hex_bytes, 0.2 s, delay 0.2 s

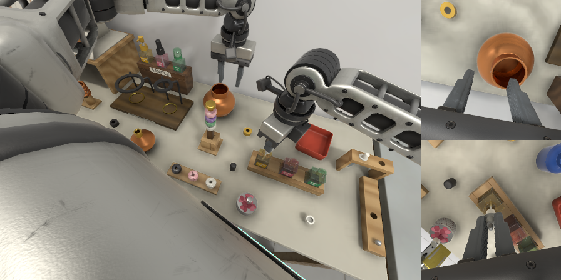R 156 378 230, 0 100 0, 74 0 68, 11. L 61 358 460, 0 100 0, -92 0 39, 46. Base. Head 37 57. Camera 501, 0 84 54, 100 0 0

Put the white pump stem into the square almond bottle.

800800844800800800ECD800800800800800800945800800800800800
